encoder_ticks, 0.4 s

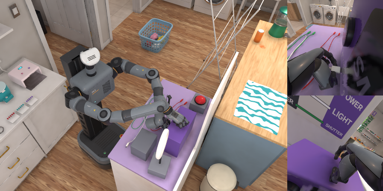R joints 94 16 -52 45 -132 67 -135, 730 128 1064, 22 11 -97, 97 7 23, 13, tips 18 27 105, 26 69 109, 6 44 75, -13 40 67. L joints 90 37 -91 69 -112 102 7, 638 160 878, 59 19 -79, 53 -82 20, 2, tips 11 -32 106, 25 -55 110, 6 -45 63, -13 -38 59. Torso joints 563. Base. Camera 1092 -681 2421, -40 48 -78, 76 65 1
3123,2231,1458,2564,541,2807,515,13,18,27,105,26,69,109,6,44,75,-13,40,67,3072,2470,1018,2837,774,3205,2132,2,11,-32,106,25,-55,110,6,-45,63,-13,-38,59,563,0,0,2048

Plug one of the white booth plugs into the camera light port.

3105,2233,1442,2579,522,2788,535,23,16,15,106,26,69,109,6,44,75,-13,40,67,3071,2450,1014,2803,761,3195,2128,0,20,-51,96,23,-31,91,6,-45,63,-13,-38,59,562,0,0,2048
